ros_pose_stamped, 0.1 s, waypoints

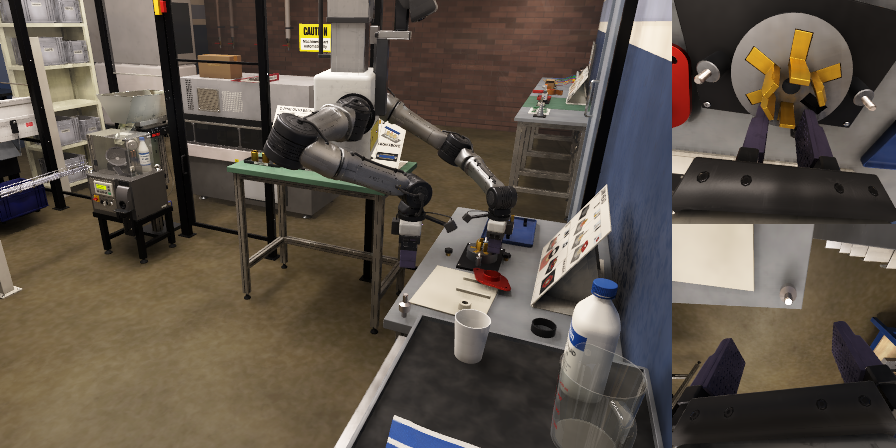R 246 -493 187, 0 0 -100, 0 -100 0, 94. L 516 -109 56, 1 0 -100, 24 97 0, 30. Camera 276 -1651 746, -17 91 -39, 98 19 1
right_pose: {position: {x: 0.2463, y: -0.4927, z: 0.1866}, orientation: {x: 1.000, y: 0.000, z: 0.000, w: 0.000}}
right_gripper: {position: 0.0940}
left_pose: {position: {x: 0.5160, y: -0.1092, z: 0.0556}, orientation: {x: 0.122, y: 0.993, z: -0.001, w: 0.003}}
left_gripper: {position: 0.0301}

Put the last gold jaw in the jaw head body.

right_pose: {position: {x: 0.2461, y: -0.4928, z: 0.1866}, orientation: {x: 1.000, y: -0.001, z: 0.000, w: 0.000}}
left_pose: {position: {x: 0.5164, y: -0.1093, z: 0.0616}, orientation: {x: 0.124, y: 0.992, z: -0.002, w: 0.003}}
